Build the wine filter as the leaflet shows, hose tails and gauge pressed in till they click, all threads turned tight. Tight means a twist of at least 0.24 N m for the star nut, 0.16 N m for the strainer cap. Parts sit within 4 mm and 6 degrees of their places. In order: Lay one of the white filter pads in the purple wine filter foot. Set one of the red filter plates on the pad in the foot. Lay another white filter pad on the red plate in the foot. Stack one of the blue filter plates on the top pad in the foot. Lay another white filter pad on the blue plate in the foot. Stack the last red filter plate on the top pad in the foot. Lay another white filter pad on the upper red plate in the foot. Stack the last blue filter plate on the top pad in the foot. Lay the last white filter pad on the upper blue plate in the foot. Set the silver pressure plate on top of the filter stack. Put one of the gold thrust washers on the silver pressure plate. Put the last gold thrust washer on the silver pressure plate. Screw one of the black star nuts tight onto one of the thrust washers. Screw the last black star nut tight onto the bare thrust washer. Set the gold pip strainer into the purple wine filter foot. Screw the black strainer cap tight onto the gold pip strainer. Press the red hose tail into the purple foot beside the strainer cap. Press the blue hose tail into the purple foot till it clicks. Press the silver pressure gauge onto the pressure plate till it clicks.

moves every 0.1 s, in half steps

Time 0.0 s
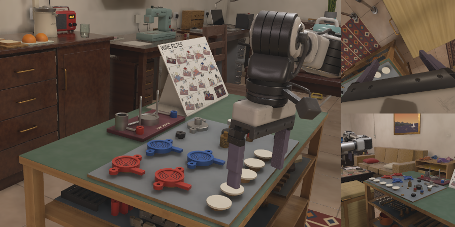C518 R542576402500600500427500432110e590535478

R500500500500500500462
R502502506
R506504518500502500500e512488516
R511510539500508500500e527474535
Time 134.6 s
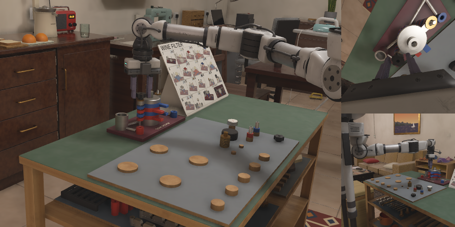C518 R481596582500600500587500549042e569541559

R500500500500380500500
R500500500500378500500
R500500500500378500500
R500500500500380500500
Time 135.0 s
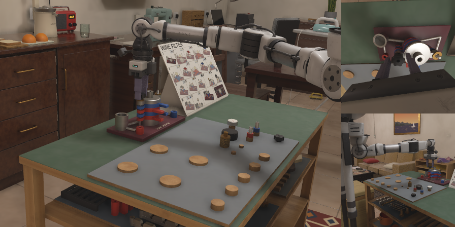C518 R481596582500600500522500598042e569541559

R500500500500380500500
R500502500500378500500
R500500500500378500500
R500500500500380500500
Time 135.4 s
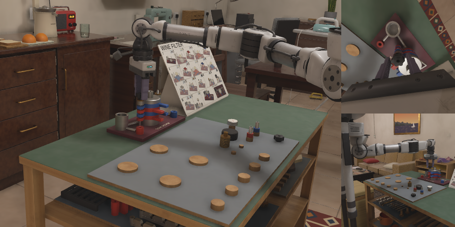C518 R481596582500600500451500587042e569541559

R500500500500380500500
R500500500500380500500
R500500500500378500500
R500500500500378500500
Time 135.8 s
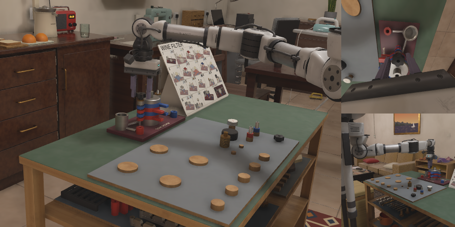C518 R481596582500600500401500513042e569541559

R500500500500380500500
R500500500499380498500
R500500500499380498500
R500500500500378500500
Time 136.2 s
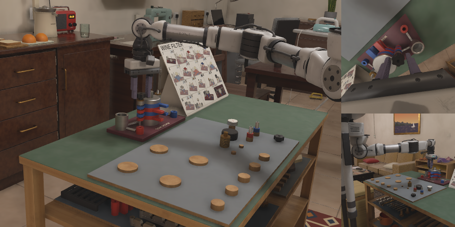C518 R481596582500600500424500435042e569541559

R500500500500396500500
R500500500500438500500
hold
hold
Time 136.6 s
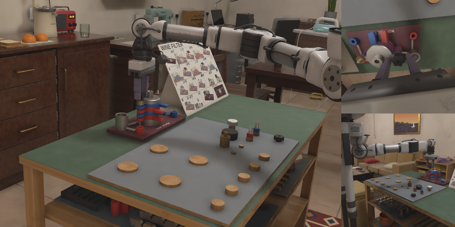C518 R481596582500600500463500407042e569541559

R500500500500500500460
R500500500500500500460
R500500500500500500460
hold
R500500500500502500463
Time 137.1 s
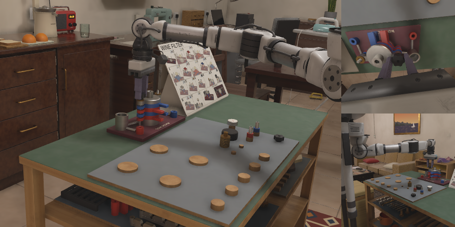C518 R481596582500600500463500407033e569541559

hold
R500500500500518500500
R500500500500558500500
R500500500500598500500e500504500
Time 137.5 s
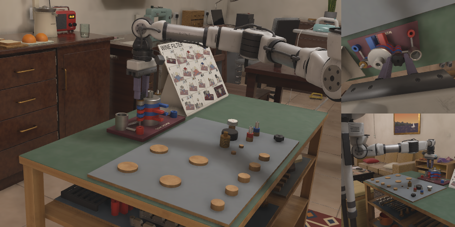C518 R481596582500600500440500420032e569541559

R500500500500618500500
R500500500500622500500
R500500500502620499500
R500500500500620500500
